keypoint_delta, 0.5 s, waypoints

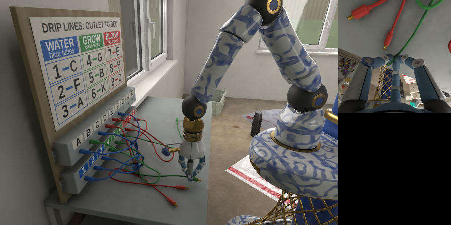R 75 493 590, 0 100 0, 19 0 98, 5, tips 0 -13 146, 6 7 145, -6 7 144. Base. Camera 529, 0 40 92, 100 0 0

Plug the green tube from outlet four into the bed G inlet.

R507491520504501497501500507t500520489i480485483m519485484 B500500500
